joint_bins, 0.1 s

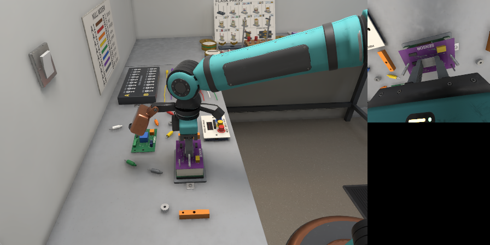R joints -1 0 110 0 71 -21, 637 10 869, 0 0 -100, -37 93 0, 31. Base. Camera 422 576 1372, 31 -77 -56, -94 -35 -4

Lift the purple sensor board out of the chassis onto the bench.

128 127 121 128 136 128 49 128 128 128
